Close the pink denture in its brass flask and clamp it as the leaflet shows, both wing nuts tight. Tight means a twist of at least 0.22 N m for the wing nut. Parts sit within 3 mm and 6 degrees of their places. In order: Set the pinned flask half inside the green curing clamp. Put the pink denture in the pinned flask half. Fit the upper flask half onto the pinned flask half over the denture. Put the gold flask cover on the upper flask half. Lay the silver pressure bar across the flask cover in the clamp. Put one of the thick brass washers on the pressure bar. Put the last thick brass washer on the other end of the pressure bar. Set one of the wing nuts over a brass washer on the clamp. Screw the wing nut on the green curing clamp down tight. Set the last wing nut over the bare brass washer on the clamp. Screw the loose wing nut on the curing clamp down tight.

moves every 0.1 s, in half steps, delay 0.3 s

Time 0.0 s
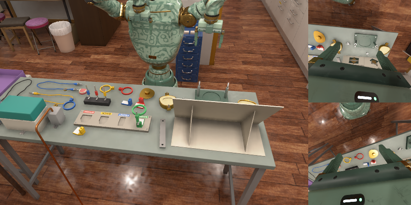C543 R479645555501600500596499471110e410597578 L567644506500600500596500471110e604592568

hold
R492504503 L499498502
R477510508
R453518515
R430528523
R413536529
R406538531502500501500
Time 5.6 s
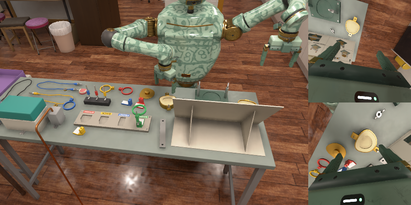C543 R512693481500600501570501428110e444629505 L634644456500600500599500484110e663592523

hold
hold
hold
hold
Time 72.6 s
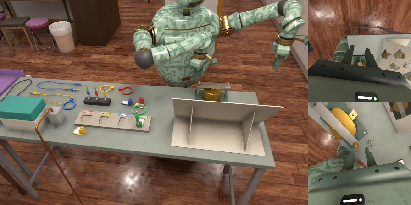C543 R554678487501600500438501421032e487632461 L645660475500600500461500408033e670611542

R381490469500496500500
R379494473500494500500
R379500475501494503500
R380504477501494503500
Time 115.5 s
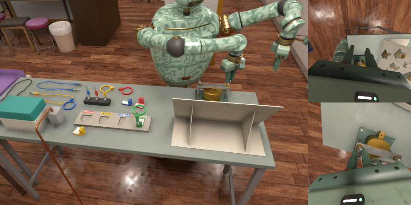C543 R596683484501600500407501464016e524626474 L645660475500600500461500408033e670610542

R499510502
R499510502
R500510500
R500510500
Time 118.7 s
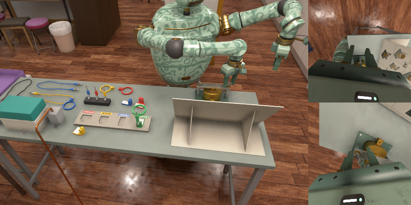C543 R595687478500600501410501455040e522627473 L645660475500600500461500408033e670610542

R480500550499496502500
R501498552501496503500
R522498537502496501500
R539498516502496501500
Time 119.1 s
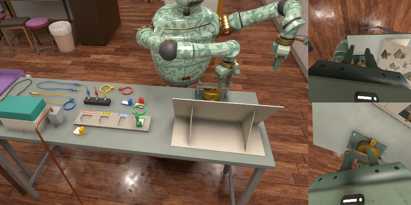C543 R587687479501600501412502453040e514627469 L645660475500600500461500408033e670610542

R543500489500494500500
R540500466
R523500453501496498500
R501500451
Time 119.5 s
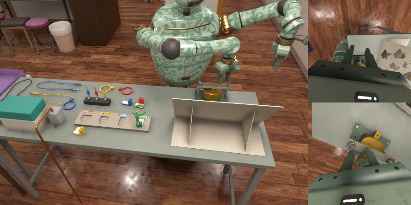C543 R590687486500600501413501451039e519626471 L645660475500600500461500408033e670610542

R476500462498496499500
R461500484498496499500e461502478
R456500508e460504477
R459500533500496500500
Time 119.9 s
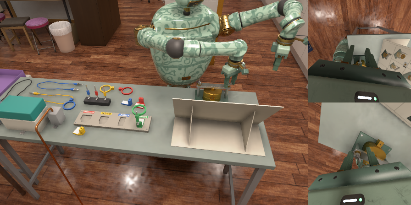C543 R596687478500600502415501448040e523627473 L645660475500600500461500408033e670610542

R474498548
R496498552501496503500
R519498538502496501500
R538500518500496500500
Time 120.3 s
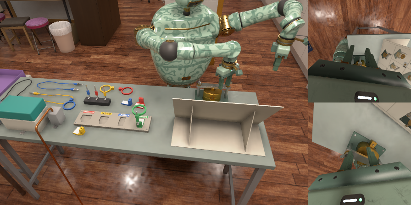C543 R588687478501600501416502446040e515627469 L645660475500600500461500408033e670610542

R543500494500496500500
R542498472500496500500
R527498455500496500500
R505500450499496497500
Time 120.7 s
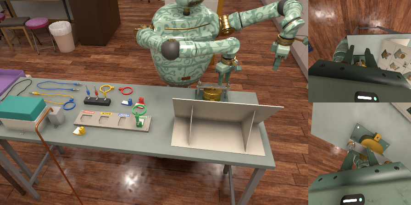C543 R590687485501600501417501444039e519627471 L645660475500600500461500408033e670610542

R481502462499496497500
R463500481
R455500505500498500500
R456500530500496500500
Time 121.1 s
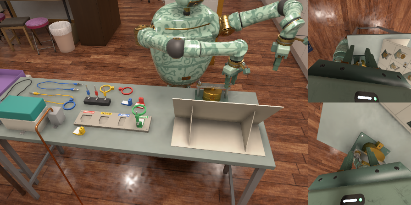C543 R596687478500600501419501441040e523627473 L645660475500600500461500408033e670610542

R471500544499494502500
R492498551
R517498539502496501500
R537500521502496501500
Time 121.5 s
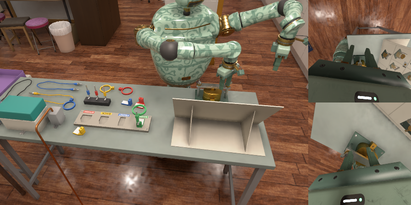C543 R588687477502600501420502440040e515627469 L645660475500600500461500408033e670610542

R540500501500496500500
R536498486500496500500
R526500485500496500486
R517506496
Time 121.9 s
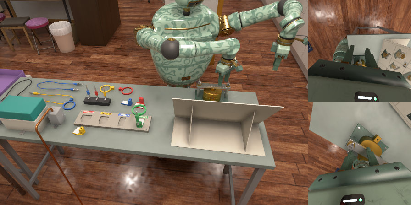C543 R590687485500600501422501437039e519626471 L645660475500600500461500408033e670610542

R509508506
hold
hold
hold
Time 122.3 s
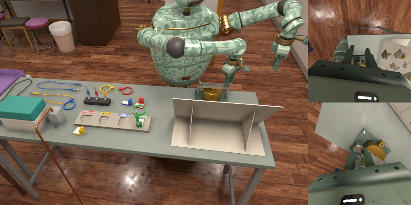C543 R596688483500600501424501435025e524627474 L645660475500600500461500408033e670610542

hold
hold
R499500502498532499500
R499500502498566499500
R499500502500588500500
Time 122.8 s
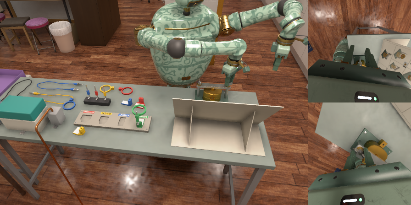C543 R597688484500600501424501435025e524627474 L645660475500600500461500408033e670610542

R499500502500602500500e502522496
R499498502500610500500
R499498502500610500500
R499500502499596502500
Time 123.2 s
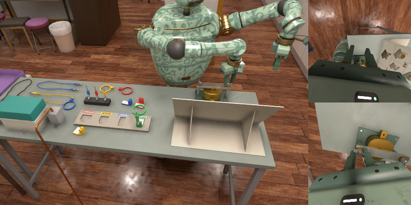C543 R596689484501600501402501481026e524629474 L645660475500600500461500408033e670610542

R499500502499578502500
R501500503500560500500
R501498503500550500500
R502498501500546500500
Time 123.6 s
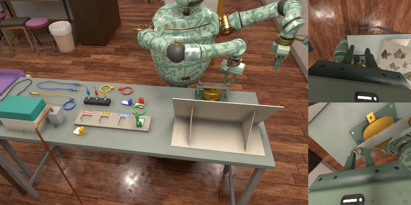C543 R596689484500600501415499553026e524633473 L645660475500600500461500408033e670610542

R501498503498548499500
R499498502498546499500
R499500502500544500500
R499498502500500500500
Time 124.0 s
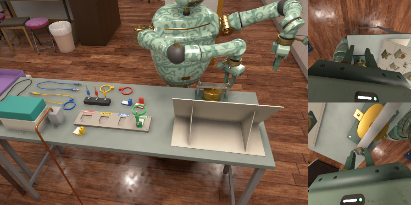C543 R596689484500600501442499581027e524634473 L645660475500600500461500408033e670610542

hold
hold
hold
hold
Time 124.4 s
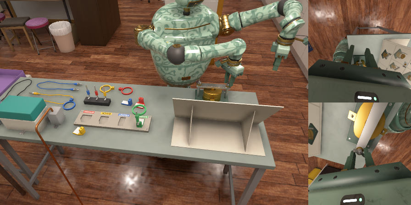C543 R596688484500600500453500588025e524635473 L645660475500600500461500408033e670610542

R500498500500500500504
R500484500
R497466501500500500505
R486442507
R471426514500500500520
R458430519
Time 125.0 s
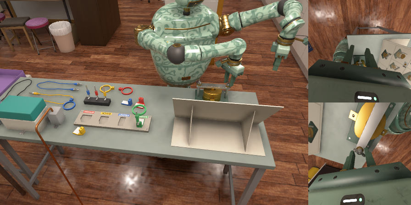C543 R596687484500600500452500588029e524634473 L645660475500600500461500408033e670610542

R452440522500500500505
R461458517
R473474513
R486488507
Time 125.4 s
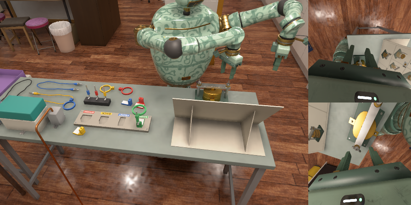C543 R591674486500600500452500588054e520625472 L645660475500600500461500408033e670610542

hold
hold
hold
hold
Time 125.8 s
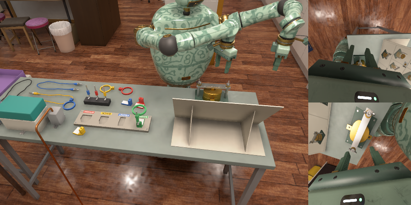C543 R585667489500600500452500588059e515622470 L645660475500600500461500408033e670610542

hold
hold
hold
hold
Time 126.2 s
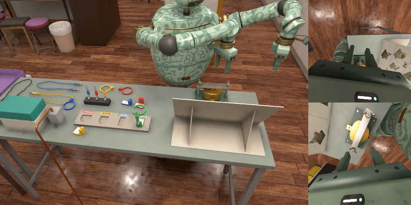C543 R585667489500600500452500588059e515621470 L645660475500600500461500408033e670610542

hold
hold
hold
hold
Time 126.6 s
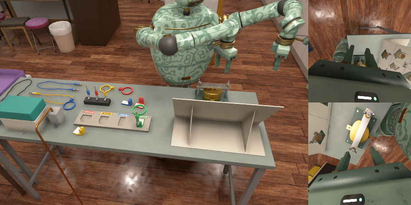C543 R585667489500600500452500588059e515621470 L645660475500600500461500408033e670610542

done
